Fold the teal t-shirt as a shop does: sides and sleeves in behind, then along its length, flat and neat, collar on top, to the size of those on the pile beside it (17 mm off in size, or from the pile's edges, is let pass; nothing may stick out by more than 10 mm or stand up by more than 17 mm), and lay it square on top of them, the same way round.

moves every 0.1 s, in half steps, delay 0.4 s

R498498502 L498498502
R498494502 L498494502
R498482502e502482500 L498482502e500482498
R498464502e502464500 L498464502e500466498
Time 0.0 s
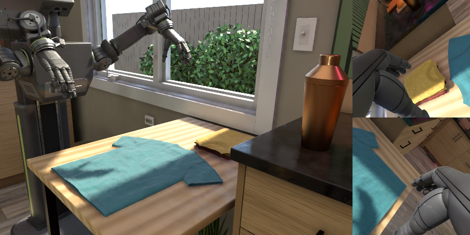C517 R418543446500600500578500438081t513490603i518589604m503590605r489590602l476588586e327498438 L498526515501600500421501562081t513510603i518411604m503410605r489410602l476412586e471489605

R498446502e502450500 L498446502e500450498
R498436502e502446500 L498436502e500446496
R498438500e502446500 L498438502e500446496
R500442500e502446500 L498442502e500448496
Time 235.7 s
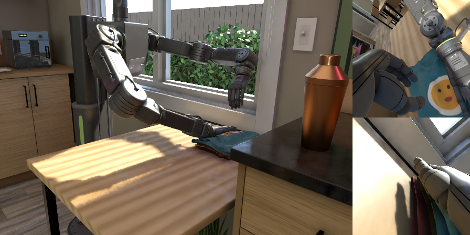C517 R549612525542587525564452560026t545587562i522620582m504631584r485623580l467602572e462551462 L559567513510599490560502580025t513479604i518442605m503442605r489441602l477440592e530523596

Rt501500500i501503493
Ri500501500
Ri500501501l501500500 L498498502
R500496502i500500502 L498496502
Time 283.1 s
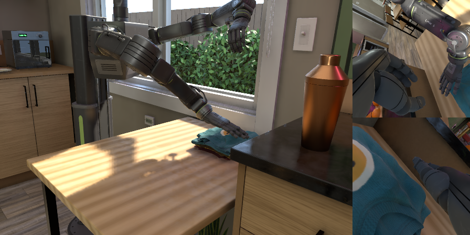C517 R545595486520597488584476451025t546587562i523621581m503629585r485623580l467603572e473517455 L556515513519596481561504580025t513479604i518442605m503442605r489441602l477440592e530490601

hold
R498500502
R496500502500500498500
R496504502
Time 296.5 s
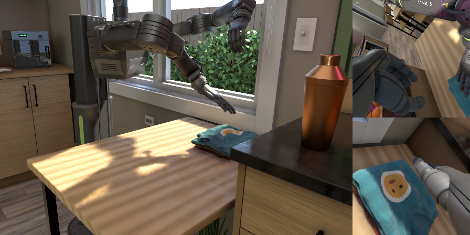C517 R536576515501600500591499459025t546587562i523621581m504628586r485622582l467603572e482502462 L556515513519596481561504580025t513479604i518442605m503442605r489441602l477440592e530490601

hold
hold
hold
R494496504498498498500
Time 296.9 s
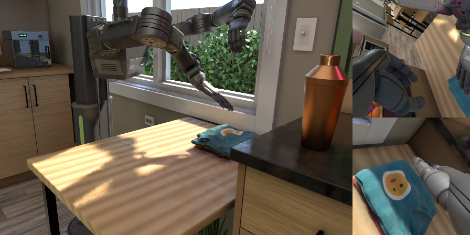C517 R534573516499600501592501460025t546587562i523621581m504628586r485622582l467603572e482497463 L556515513519596481561504580025t513479604i518442605m503442605r489441602l477440592e530490601

R490496506496498496500
R484496508496498494500
R478498508498496494500
R472498506
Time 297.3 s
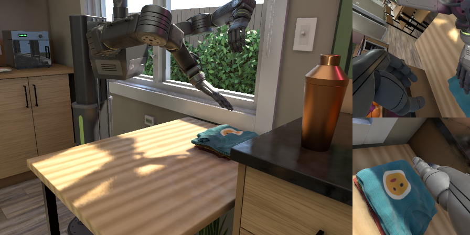C517 R534572516499600501592502460025t546587562i523621581m504628586r485622582l467603572e482496463 L556515513519596481561504580025t513479604i518442605m503442605r489441602l477440592e530490601

R466500506498494496500
R460500508498494494500
R456500508498492492500e492500494
R452500508498492492500e494488496
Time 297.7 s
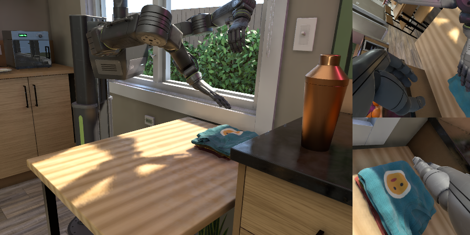C517 R531572517502600499593498462025t546587562i523621581m504628586r485622582l467603572e482496463 L557515513519596481561504580025t513479604i518442605m503442605r489441602l477440592e530490601

R450500508496492494500e500480504
R452500510496492494500e502486504
R454500510496492494500e500498500
R460500508498494494500e500502500
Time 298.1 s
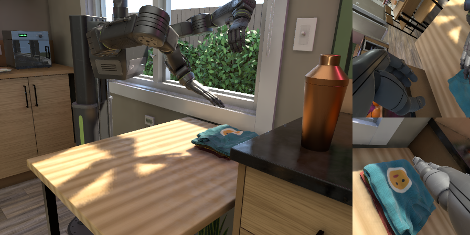C517 R525572518506600499594494466025t546587562i523621581m504628586r485622582l467603572e480497461 L556515513519596481561504580025t513479604i518442605m503442605r489441602l477440592e530490601

R472500506
hold
hold
R498500502
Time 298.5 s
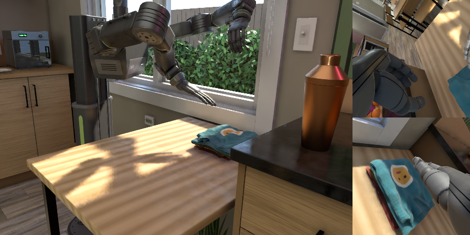C517 R517572519510599497595489471025t546587562i523621581m504628586r485622582l467603572e480495462 L557515513519596481561504580025t513479604i518442605m503442605r489441602l477440592e530490601

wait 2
Lt500506500i500494500m500494500r500494500l500494500
Lt500511500i500489500m500489500r500489500l500489500
Lt500516500i500484500m500484500r500487500l500484499
Lt500518500i500482500m500482500r500485500l500484497
Lt500518500i500485500m500482500r500483500l500486495
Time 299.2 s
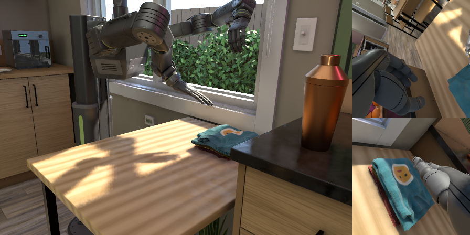C517 R515572519511599497595488471025t546587562i523621581m504628586r485622582l467603572e480495462 L556515513519596481561504580025t513479604i518442605m503442605r489441602l477440592e530490601

Lt500513500m500488500r500486500
Li500494500
hold
hold
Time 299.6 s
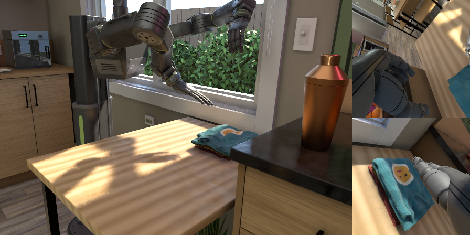C517 R515572519511599497595488471025t546587562i523621581m504628586r485622582l467603572e480495462 L556515513519596481561504580055t513494605i518426606m503426605r489428602l477423591e530490601

hold
hold
R498490502e500490500 L498490502e500494496
R498476502e500476500 L498476502e500480496
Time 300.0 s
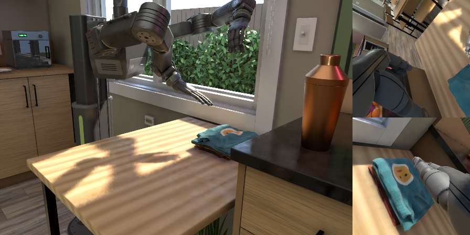C517 R515572519511599497595488471025t546587562i523621581m504628586r485622582l467603572e480495462 L556515513519596481561504580080t513507604i518415605m503415605r489414603l477417588e530490601

R498458502e500458500 L498458502e500462496
R498442502e498446500 L496442504e498448496
R498434502e496438498 L496432504e496442494
R500434502e494440498 L496434502e496444492
R500442502e498446498 L498442502e498450494
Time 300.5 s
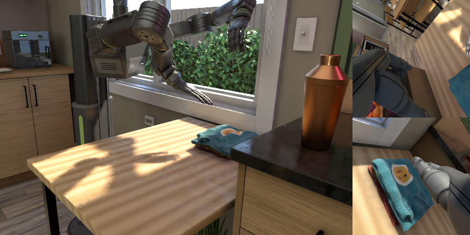C517 R515571519511599497595489471025t546587562i523621581m504628586r485622582l467603572e480493462 L557513513519596481561504580080t513507604i518415605m503414605r489414603l477416588e530489601

R498448502e500450500 L498448502e500450496
R498450502e502450500 L498450502e500450498
R498448502e502448500 L498448504e500450498
R498454502e504452502 L498454504e502452498
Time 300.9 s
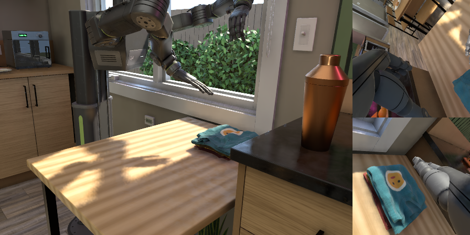C517 R515560519511599497595488472025t546587562i523621581m504628586r485622582l467603572e479483461 L556503513519596481560504580080t513507604i518415605m503414605r489414603l477416588e530479601

R498466502e504464502 L498466504e502464500
L498484502
hold
hold
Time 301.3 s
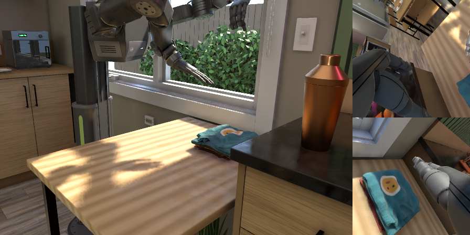C517 R515551519511599497595488471025t546587562i523621581m504628586r485622582l467603572e480474461 L556494513519596481560504580080t513507604i518415605m503414605r489414603l477416588e530470601

hold
R498498502
hold
hold
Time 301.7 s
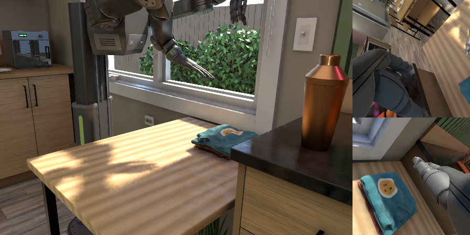C517 R515548519511599497595488471025t546587562i523621581m504628586r485622582l467603572e480470462 L557490513519596481561504580080t513507604i518415605m503414605r489414603l477416588e530465601

hold
hold
hold
hold
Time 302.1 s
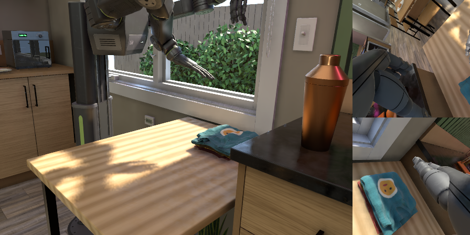C517 R515547519511599497595488471025t546587562i523621581m504628586r485622582l467603572e480470462 L557490513519596481561504580080t513507604i518415605m503414605r489414603l477416588e530465601

hold
hold
hold
hold
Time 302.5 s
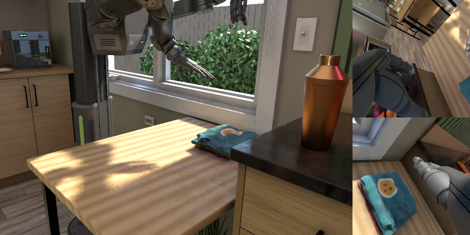C517 R515548519511599497595488471025t546587562i523621581m504628586r485622582l467603572e480470462 L557490513519596481561504580080t513507604i518415605m503414605r489414603l477416588e530465601

done
